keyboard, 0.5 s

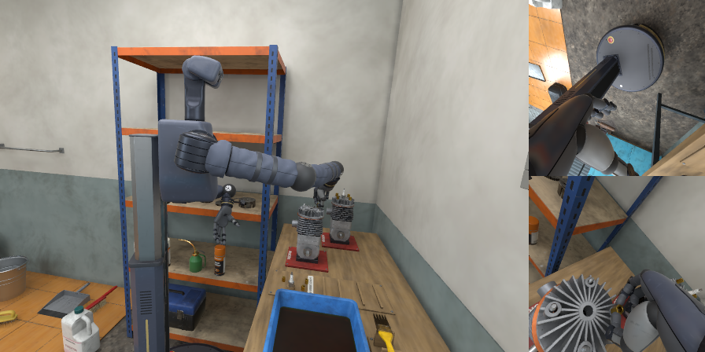R 271 348 1159, 0 100 -1, -15 1 99, 3, tips 18 33 106, 19 59 106, 6 43 72, -10 40 64, -21 40 58. L -134 483 1114, 42 40 -81, 60 -80 -9, 96, tips 15 12 123, 21 -106 124, 4 -106 125, -13 -107 122, -28 -104 102. Base. Camera 602, 1 18 98, 100 -5 0

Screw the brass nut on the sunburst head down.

R> s1 e41 x3 thumb -1 3 0 index 0 -2 1 middle 0 0 -5 ring 0 0 -5 little -1 1 -4
